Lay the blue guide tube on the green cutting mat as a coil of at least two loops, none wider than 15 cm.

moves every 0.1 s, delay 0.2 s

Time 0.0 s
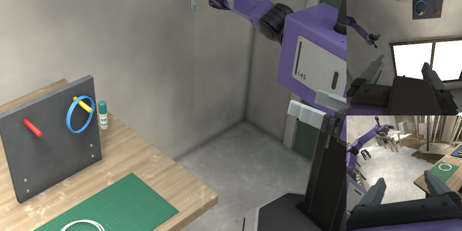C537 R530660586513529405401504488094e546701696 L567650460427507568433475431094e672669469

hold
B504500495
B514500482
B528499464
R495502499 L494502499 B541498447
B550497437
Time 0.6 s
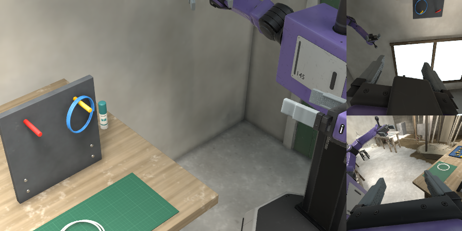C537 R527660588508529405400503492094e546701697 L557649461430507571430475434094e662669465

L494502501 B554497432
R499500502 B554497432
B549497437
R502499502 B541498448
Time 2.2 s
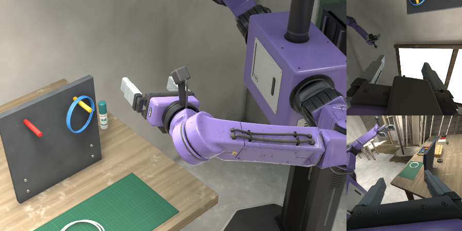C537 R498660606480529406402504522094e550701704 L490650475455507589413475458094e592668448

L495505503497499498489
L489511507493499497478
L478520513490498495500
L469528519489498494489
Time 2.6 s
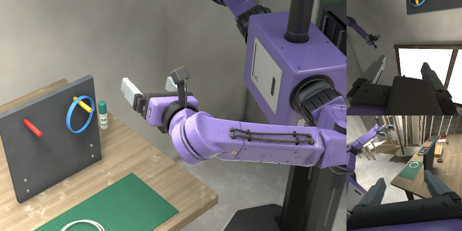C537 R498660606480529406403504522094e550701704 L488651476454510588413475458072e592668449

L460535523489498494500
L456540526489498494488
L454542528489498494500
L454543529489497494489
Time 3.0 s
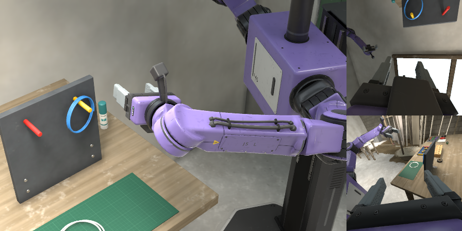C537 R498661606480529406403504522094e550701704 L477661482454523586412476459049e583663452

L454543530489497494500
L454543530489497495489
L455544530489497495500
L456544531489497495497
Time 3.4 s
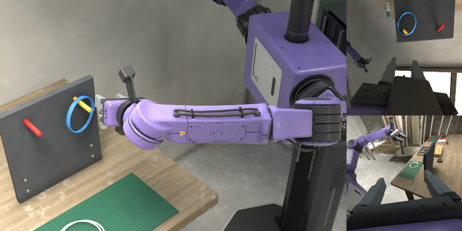C537 R498661606480529406403504522094e550701704 L462675492454537581411477460027e571660459

L457543531489497494500
L460542532489497494500
L465538530488498494500
L472534526488497495500
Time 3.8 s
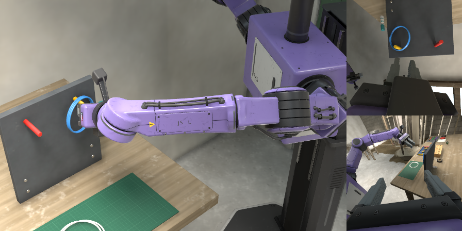C537 R498661606480529406403504522094e550701704 L449688501455549575411478461024e557660468

L480526520489497495500
L486519514490497495500
L493511508492498496500
hold
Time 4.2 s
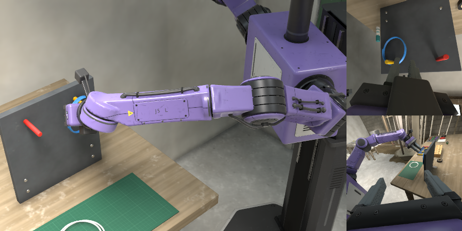C537 R498661606480529406403504522094e550701704 L441698509457560567410479461024e548661477

L499502501
hold
hold
hold
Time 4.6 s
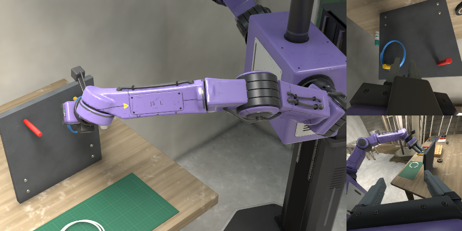C537 R498661606480529406403504522094e550701704 L440700510457564564410479461024e547660479

L497504504
L495508508
L491513513
L489516516
L489517517
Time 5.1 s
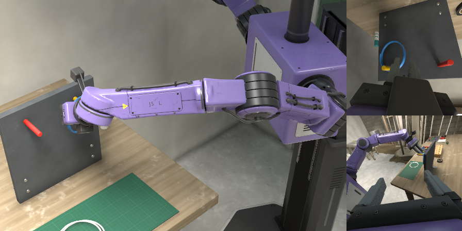C537 R498661606480529406403504522094e550701704 L439702511457564564410479461024e546661480

L490516517
L492513514
L494510510
L496505506
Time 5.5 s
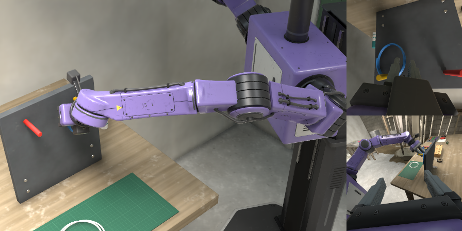C537 R498661606480529406403504522094e550701704 L435707517458564564410479461024e542664483

hold
L499501501
L500500500500500500476
hold
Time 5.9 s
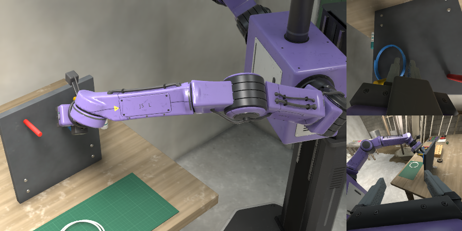C537 R498661606480529406403504522094e550701704 L434708518457564564410479461024e541665484

hold
hold
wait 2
L504496495
L509492490
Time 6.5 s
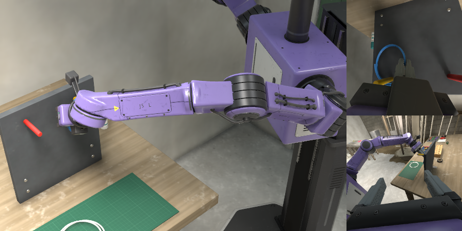C537 R498661606480529406403504522094e550701704 L434708518457564564410479461005e541665484

L517490480
L524491473499500501500
L529495467494502502500
L530500466487504504500
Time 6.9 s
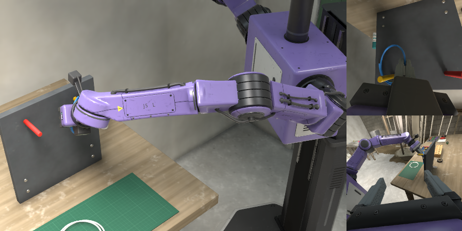C537 R498661606480529406402504522094e550701704 L438706513457564563410478461004e546661480

L529504467481505505500
L528506469478505506500e529477491
L527508472476505506500e529477494
L527511474476505507500e529477497
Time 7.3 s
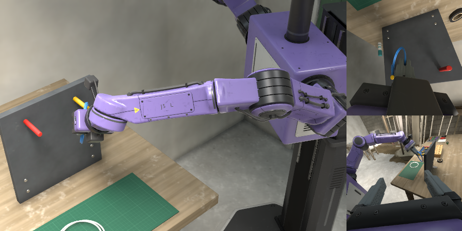C537 R498661606480529406402504522094e550701704 L448706503456571554410468469004e555654475

L527514478476505507500e528476502
L527516482476505507500e528476506
L527517486476505506500
L526520489477505506500
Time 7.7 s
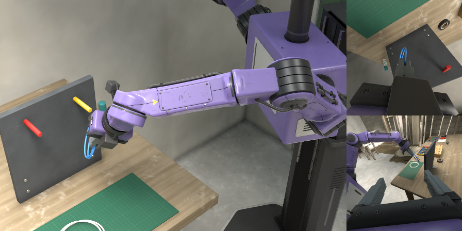C537 R498661606480529406402504522094e550701704 L456710495452580537412454485004e564647475

L525522491477505506500
L523525493477505506500
L520527495477505506500
L517528496477505507500
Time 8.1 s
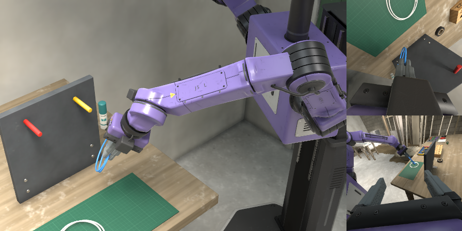C537 R498661606480529406402504522094e550701704 L464717492448583518415447502004e571640480

L514529497477505507500
L512530497477505507500
L509531497477505507500
L507531497477505507500
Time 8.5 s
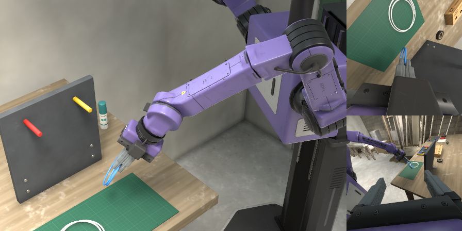C537 R498661606480529406403504522094e550701704 L469726491442582500420443521004e571634492

L504527496477505507500
L502521497478504506500
L501513498484503505500
hold
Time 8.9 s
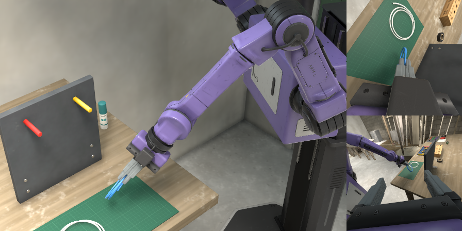C537 R498661606480529406403504522094e550701704 L471735490436575484426445539004e563634514

L500502499
hold
hold
hold
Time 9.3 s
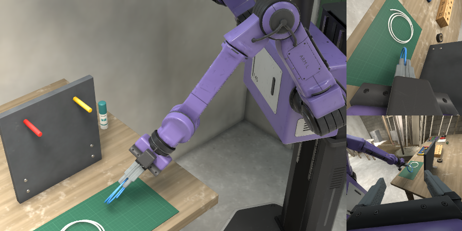C537 R498661606480529406403504522094e550701704 L471737490434572479428447545004e561636523

L503506499
L506514498
L511522495
L514527494
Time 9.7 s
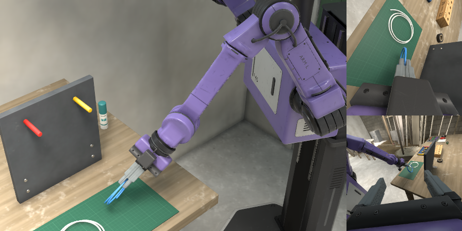C537 R498661606480529406403504522094e550701704 L472739490434572479428447545004e560637523

L517529492
L519530492
L518529492e485511498
L516527493e486510493
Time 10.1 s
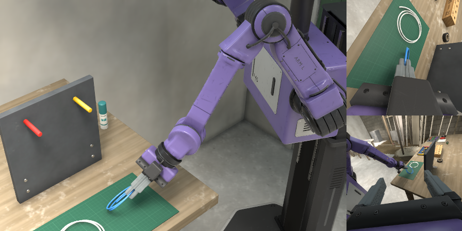C537 R498661606480529406403504522094e550701704 L476747488434572479428447545004e555640524

L511522495e488508491
L507517497e490507492
L504511498e494504495
Le497502497
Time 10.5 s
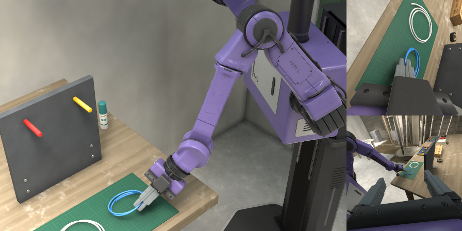C537 R498660606480529406403504522094e550701704 L480755486434572479428447545004e551643522

L501502500
hold
hold
hold
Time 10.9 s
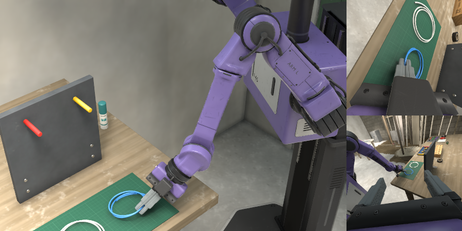C537 R498661606480529406403504522094e550701704 L481756486434572479428447545004e551643521

L501498499499500500510
L502497499499500500520e503496495
L504495497e505494492
L506495496500500500509e507493490
L509494494e508493492
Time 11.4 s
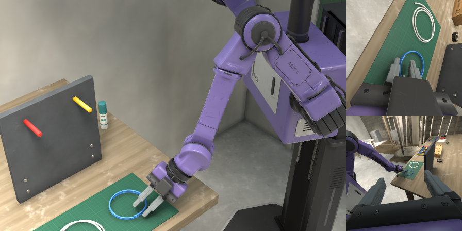C537 R498661606480529406403504522094e550701704 L482756485434572479428447545024e551643520

L512493492500500500511e510492492
L516487490e516487490
L519479488500500500516e525482488
L521465486e540474485
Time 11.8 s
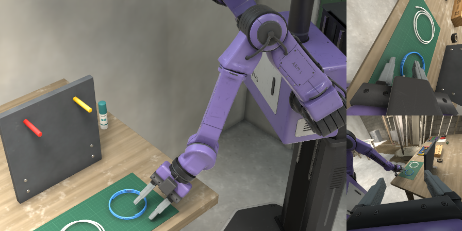C537 R498661606480529406403504522094e550701704 L485753483434572479428447545044e554640517

L520456487
L515463491e546476479
L508477495e532486475
L503492498e519494472
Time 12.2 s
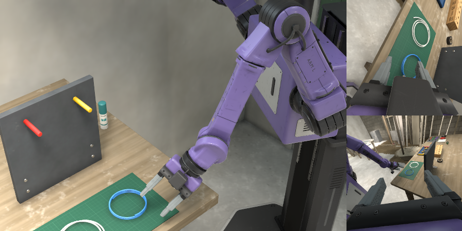C537 R498660606480529406402504522094e550701704 L491741479433571479428447545060e568632512

Le512498473
Le510500473
Le510501473
Le510502472
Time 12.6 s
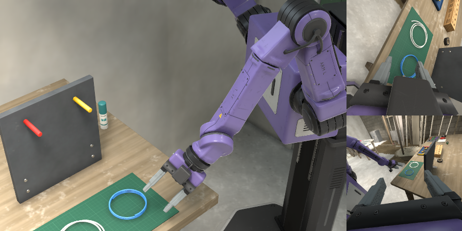C537 R498661606480529406403504522094e550701704 L492740479434572479428447545060e573630504

Le510504471
Le511505470
Le511507468
Le512509465
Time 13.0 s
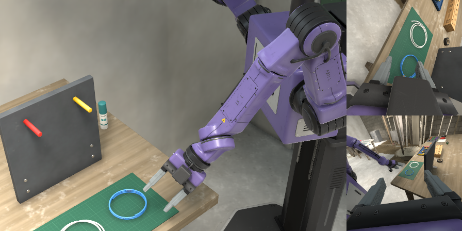C537 R498661606480529406403504522094e550701704 L492739479434572479428447545060e577631495

Le513511462
Le515515458
Le516520455
Le518526451
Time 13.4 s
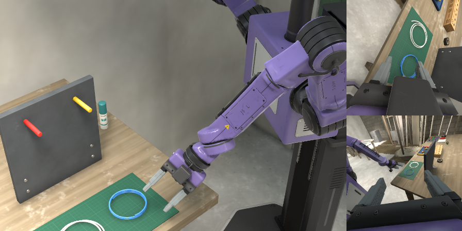C537 R498660606480529406402504522094e550701704 L492739479434572479428447545060e581635483

Le518532449
Le519538448
Le519544449
L500500500e518550452
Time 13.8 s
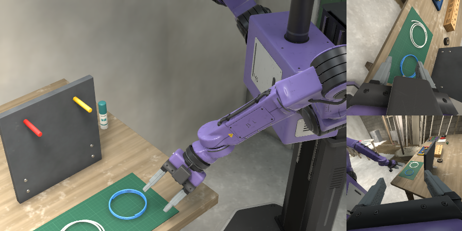C537 R498660606480529406402504522094e550701704 L492739479434572479428447545060e586644467

Le517554455
L501496499500500500510e517552463
L504480497e524536476
L506467496e528522486
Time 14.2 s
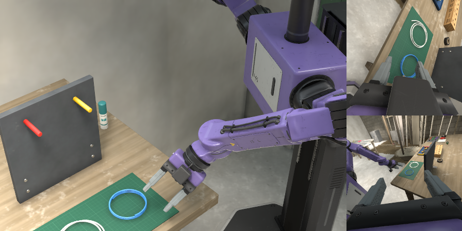C537 R498660606480529406403504522094e550701704 L492739479434572479428447545070e592660453

L506469497e523511494
L504481499
hold
hold
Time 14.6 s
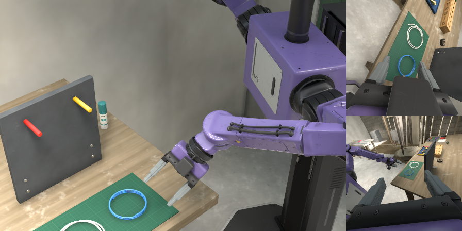C537 R498661606480529406402504522094e550701704 L494730478434572479428447545070e599666449

hold
hold
hold
hold
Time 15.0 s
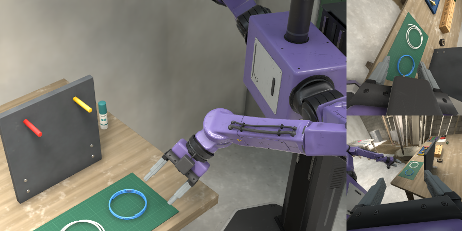C537 R498661606480529406403504522094e550701704 L494730478434572479428447545070e600666449

hold
hold
hold
hold
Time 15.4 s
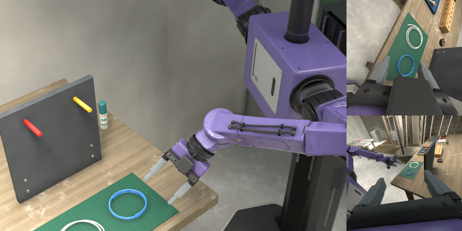C537 R498661606480529406403504522094e550701704 L494730478434572479428447545070e600666449

hold
hold
hold
hold
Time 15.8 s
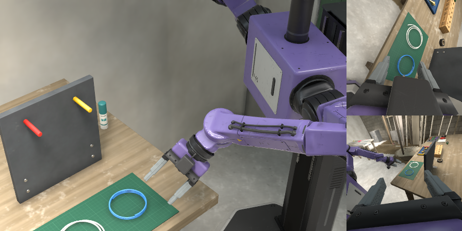C537 R498661606480529406403504522094e550701704 L494730478434572479428447545070e600666449

done
